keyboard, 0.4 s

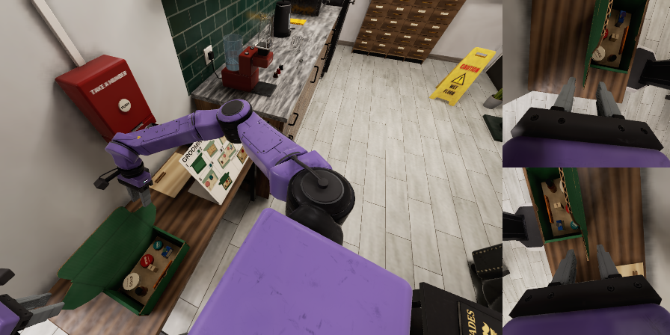R -387 601 316, -12 95 -28, -92 0 40, 40. L -517 601 16, 13 95 28, 92 0 -40, 40. Base. Head -59 53. Camera 840, 0 80 61, 100 0 0

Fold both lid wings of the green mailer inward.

R> a4 f36 s7 L> d4 f25 w11
